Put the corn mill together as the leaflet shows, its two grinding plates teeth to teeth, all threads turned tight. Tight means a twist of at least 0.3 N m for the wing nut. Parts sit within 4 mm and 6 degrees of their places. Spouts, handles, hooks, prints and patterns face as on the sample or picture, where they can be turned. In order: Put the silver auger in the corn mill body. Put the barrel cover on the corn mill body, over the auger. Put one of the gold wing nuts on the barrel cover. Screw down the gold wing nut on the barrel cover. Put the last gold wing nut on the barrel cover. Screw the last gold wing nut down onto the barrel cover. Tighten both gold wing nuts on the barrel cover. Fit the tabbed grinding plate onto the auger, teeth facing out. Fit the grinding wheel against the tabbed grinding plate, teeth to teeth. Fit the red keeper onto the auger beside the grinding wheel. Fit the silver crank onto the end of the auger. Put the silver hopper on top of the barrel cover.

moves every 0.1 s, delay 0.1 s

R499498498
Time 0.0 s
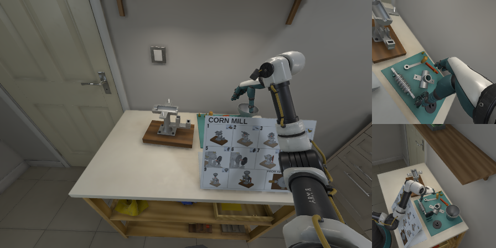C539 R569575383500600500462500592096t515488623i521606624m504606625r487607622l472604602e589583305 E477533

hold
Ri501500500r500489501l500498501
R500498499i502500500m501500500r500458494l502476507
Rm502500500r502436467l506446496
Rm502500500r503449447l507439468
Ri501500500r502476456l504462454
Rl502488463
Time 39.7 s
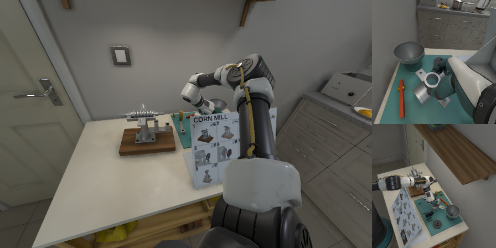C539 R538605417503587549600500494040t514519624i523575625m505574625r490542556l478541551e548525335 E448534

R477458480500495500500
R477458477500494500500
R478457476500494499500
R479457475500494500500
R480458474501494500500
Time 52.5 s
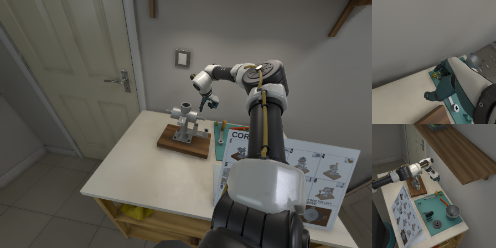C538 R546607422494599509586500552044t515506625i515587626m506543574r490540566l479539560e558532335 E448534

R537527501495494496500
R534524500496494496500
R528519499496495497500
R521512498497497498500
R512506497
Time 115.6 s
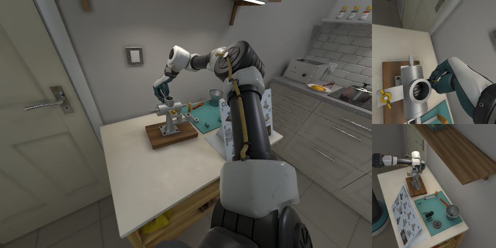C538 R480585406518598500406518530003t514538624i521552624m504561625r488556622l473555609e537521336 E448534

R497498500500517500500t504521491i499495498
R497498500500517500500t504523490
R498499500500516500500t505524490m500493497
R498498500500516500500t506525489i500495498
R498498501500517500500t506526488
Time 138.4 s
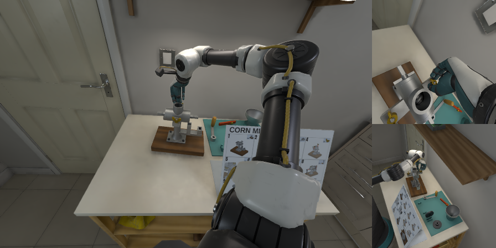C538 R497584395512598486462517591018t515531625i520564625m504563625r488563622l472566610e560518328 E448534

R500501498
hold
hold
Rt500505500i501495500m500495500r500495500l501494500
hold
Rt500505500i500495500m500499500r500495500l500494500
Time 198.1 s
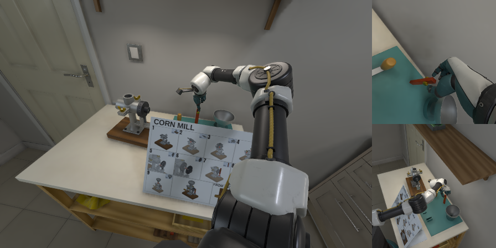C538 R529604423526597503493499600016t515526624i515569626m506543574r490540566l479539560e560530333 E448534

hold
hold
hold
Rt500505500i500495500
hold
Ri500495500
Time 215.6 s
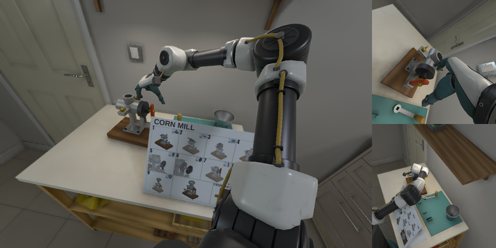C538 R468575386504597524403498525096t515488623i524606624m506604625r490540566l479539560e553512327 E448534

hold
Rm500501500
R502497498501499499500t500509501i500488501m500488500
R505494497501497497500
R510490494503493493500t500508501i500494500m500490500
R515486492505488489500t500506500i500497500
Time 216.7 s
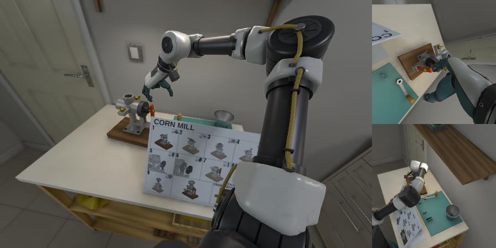C538 R482569382523585547408534483077t515501624i523593626m506593625r490540566l479539560e556508323 E448534

R513513491508478484500
R511519494508477484500
R508522498509477484500
R506520503510477486500
R505516509510476486500
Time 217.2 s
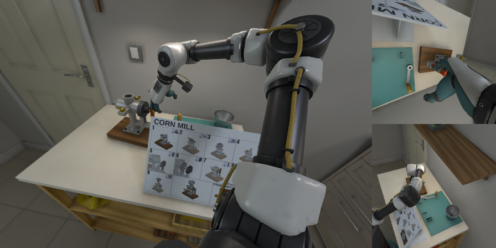C538 R487578382521570568432560458077t515501624i523593626m506593625r490540566l479539560e556509324 E448534

R504511512510476487500
R502507514510476487500
R502505512508475487500
R501504509507474487500
R500505506506474487500
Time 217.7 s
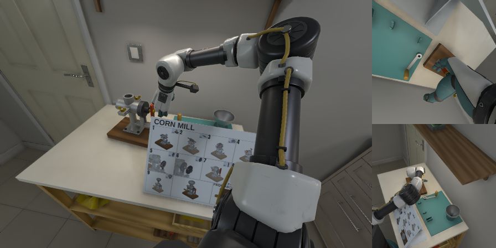C538 R488583389501555583473580447077t515501624i523593626m506593625r490540566l479539560e553510326 E448534

R498507504505475487500
R496508504504475486500
R495508503503475486500
R495508502503474486500
R496509502503474485500
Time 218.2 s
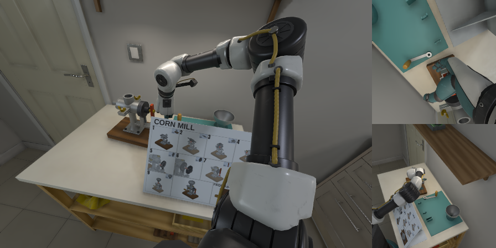C538 R485588392474553581520585451077t515501624i523593626m506593625r490540566l479539560e549510327 E448534

R497510502502474484500
R498509503502475484500
R501509504501475485500
R503509505501474484500
R506509507501475484500
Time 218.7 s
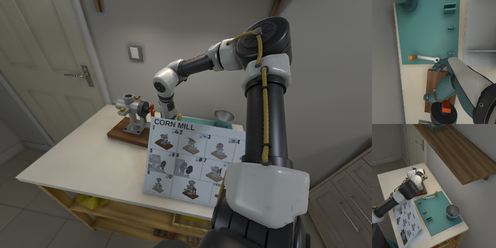C538 R484595395454563563566572477077t515501624i523593626m506593625r490540566l479539560e543511329 E448534

R507508507501475485500
R508508506501475485500
R509507505501475484500
R509508504500475483500
R508508503500475484500
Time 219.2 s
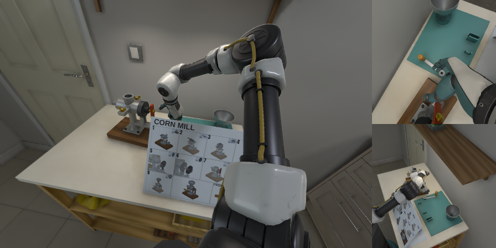C538 R488600397450575542585551510077t515501624i523593626m506593625r490540566l479539560e543513331 E448534

R508507502500475484500
R507508500500475484500
R506509498500475484500
R504510496500475484500
R502510495500475484500
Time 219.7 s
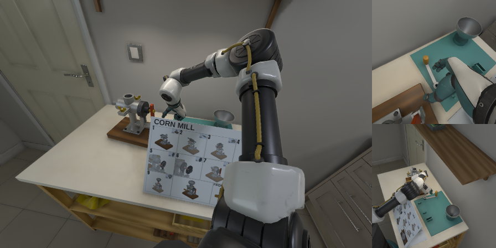C538 R491607397460589520582526551077t515501624i523593626m506593625r490540566l479539560e542515332 E448534

R500511494500475484500
R500511493499475484500
R500512492499475484500
R500512491499476484500
R499512491499477485500
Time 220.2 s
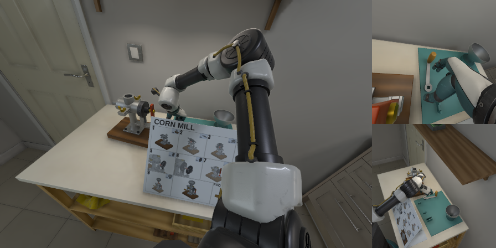C538 R492615393486599503551505586077t515501624i523593626m506593625r490540566l479539560e537515333 E448534

R499511492499479487500
R500508493500483490500
R500504495500489493500
R500501497500495496500
R500500498
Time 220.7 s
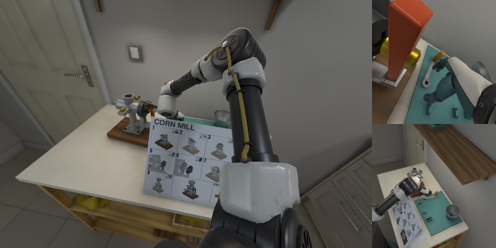C538 R493619390500600500531500595077t515501624i523593626m506593625r490540566l479539560e533516333 E448534

R500499498500499500500
hold
hold
R500501498t500505500i500496500m500495500
R500506498
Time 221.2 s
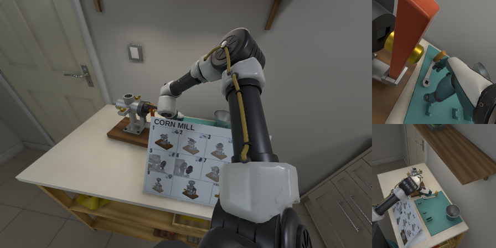C538 R493620390500600500531500595076t515502624i523592626m506592625r490540566l479539560e532516333 E448534

R500511499t500505500i500496500m500495500
R500514499t500505500i500496500m500495500
R500515499t500505500i500496500m500495500
R500513499t500505500i500496500m500495500
R500508499t500505500i500496500m500495500
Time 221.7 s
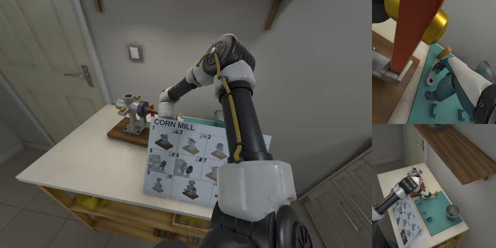C538 R493628390500600500531500595060t515510624i523585626m506584625r490540566l479539560e527519335 E448534

R501504498t500505500i500495500m500495500
Rt500504500i500495500m500495500
Rt500504500i500495500m500495500
R500498499t500504500i500495500m500495500
Rt500504500i500495500m500495500
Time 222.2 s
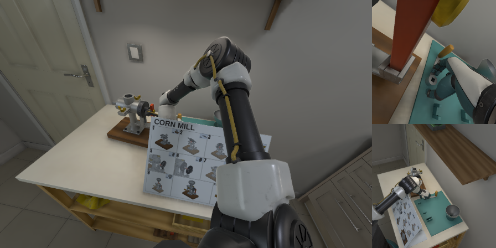C538 R493629390500600500531500595046t515516624i523578626m506576625r490540566l479539560e527520336 E448534

Rt500504500i500495500m500495500
Rt500504500i500495500m500495500
Rt500504500i500495500m500495500
Rt500504500i500495500m500495500
Rt500504500i500494500m500495500
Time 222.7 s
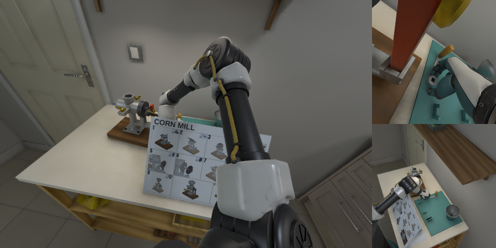C538 R493629390500600500531500595031t515522624i523569626m506568626r490540566l479539560e526520336 E448534

Rt500504500i500494500m500495500
Rt500504500i500494500m500494500
Rt500505500i500494500m500497500
Rt500502499i500499499
Rt501517495i499493497m500493496r500501499l500500499
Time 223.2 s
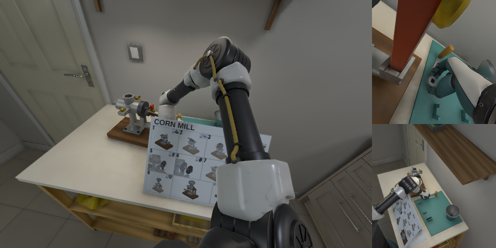C538 R493629390500600500531500595024t515525624i524564625m506564626r490540566l479539559e526520336 E448534

Rt503531489i498486495m500486493r500500497l501500497
Rt505540483i497481493m499481490
Ri497481493r500500497
Ri497480492m499480490r500500497l501500497
Rm501481491
Rr500500497
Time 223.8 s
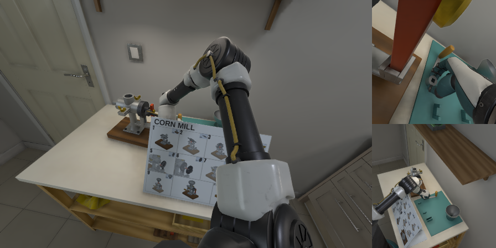C538 R493629390500600500531500595021t515527624i524563625m504562625r491540561l480539555e526520336 E448534

Rt504538483r499500497l500500498
R501495498
R502490498
R503483498r500501498l500501499
R503476498
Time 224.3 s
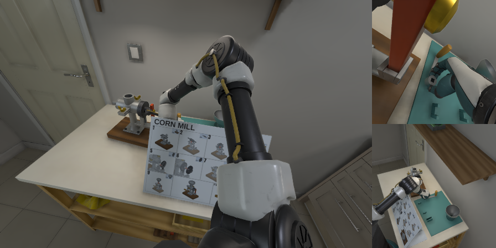C538 R494625390500600500531500595021t515528624i525564625m508564626r490540558l479540553e530519335 E448534

R504470499501501500500
R506466499501502500500m497479489r500501499l500501499
R507467502503505502500
R507470505505509504500
R508473509508514505500t506536484i496479491r500502499l500501499
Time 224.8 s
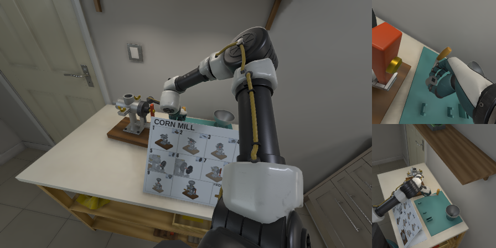C538 R496611392496600503538498592019t515529623i524564625m500562625r490541557l478541552e541514331 E448534

R508474512510518506500
R509475513511520507500
R510476512512521508500t504535484i497477491r499501500
R510476512512521508500
R510476512512521508500t502535485
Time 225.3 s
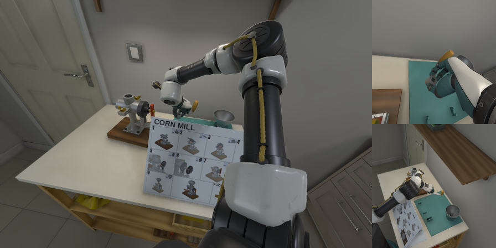C538 R501599400488596525570490571018t517529623i525565626m499561625r490543556l478542551e543511329 E448534

R511476512512521508500
R511477511512520508500t500534485i495476490
R511477510512520508500
R511477509512520508500i496475490m506481490
R512477509512520508500
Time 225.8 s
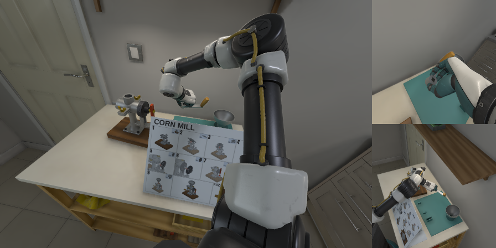C538 R507587407487586550592492537019t518530623i523566626m502561625r490543556l478542551e541509328 E448534

R512477509512520508500t497534485
R512477509513520508500t496536484m498483491
R512478508513520508500
R512478508512520508500
R512478508513520507500
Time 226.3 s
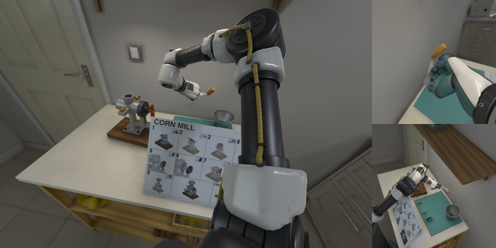C538 R514575414498570571600503500020t513528624i526563625m507563626r490543556l478542551e537508328 E448534

R512478507513520508500t504537484i494478491m498481490
R511479507513519508500
R511480506512518507500
R509482505511515506500t505537484
R507487502508511504500
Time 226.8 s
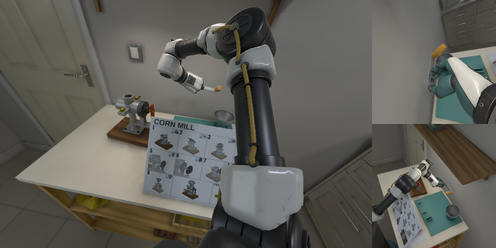C538 R521564419517552584592523467021t514528624i525563626m507563626r490543556l478542551e532508328 E448534

R505491500505507502500
R502494499
hold
hold
hold
B501501500
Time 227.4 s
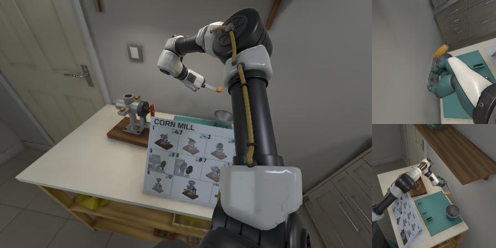C538 R522563419520550584590525464021t515527624i525564626m507562626r490543556l478542551e531508329 E448534

B504502500
R500497498t504537484i495477490 B508505499
B513508499
B517511498
B521514498
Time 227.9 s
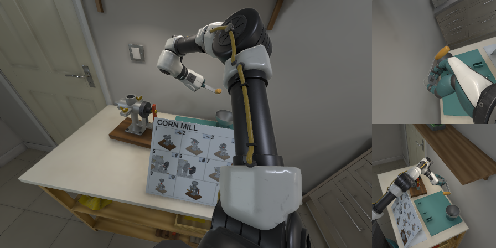C538 R522563419519550584590525464021t519527624i523564626m507561625r490543556l478542551e532508328 E448534

B525517498
B530519497
B533521497
Rt498538483m499484491 B535522497
B539525496
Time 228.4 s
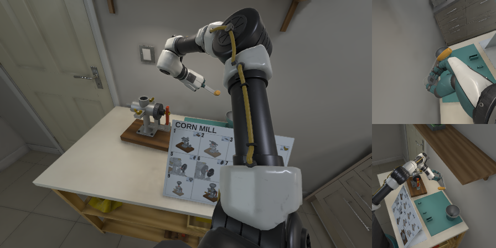C538 R522563419519550584590525464021t519527624i523564626m507561625r490543556l478542551e531508329 E448534

B541526496
B544528496
B546529496
B547530495
Rt497538483 B549532495
